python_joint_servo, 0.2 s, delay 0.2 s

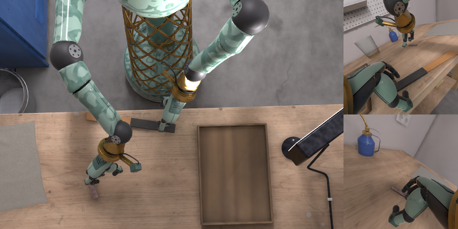R joints 106 5 44 60 83 64 -44, 574 -144 43, 34 14 -93, 38 -93 0, 24, tips 13 14 90, 13 65 91, 5 37 62. L joints 133 7 28 120 13 23 -10, 401 6 43, -7 -38 -92, -99 17 0, 24, tips 13 -14 91, 13 -65 91, 6 -37 63. Torso joints 681. Camera 566 38 1087, -16 0 -99, 3 100 0
right.servo_j([1.850, 0.088, 0.764, 1.046, 1.443, 1.113, -0.775])
right.gripper.move(0.024)
right.move_thumb(0.013, 0.014, 0.090)
right.move_index(0.013, 0.065, 0.091)
right.move_middle(0.005, 0.037, 0.062)
left.servo_j([2.316, 0.118, 0.495, 2.101, 0.233, 0.394, -0.167])
left.gripper.move(0.024)
left.move_thumb(0.013, -0.014, 0.091)
left.move_index(0.013, -0.065, 0.091)
left.move_middle(0.006, -0.037, 0.063)
torso.move(0.681)

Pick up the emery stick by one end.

right.servo_j([1.810, 0.074, 0.760, 0.949, 1.434, 1.084, -0.797])
right.gripper.move(0.025)
right.move_middle(0.006, 0.037, 0.063)
left.servo_j([2.315, 0.117, 0.496, 2.098, 0.233, 0.393, -0.166])
left.move_thumb(0.013, -0.013, 0.090)
left.move_middle(0.005, -0.037, 0.063)
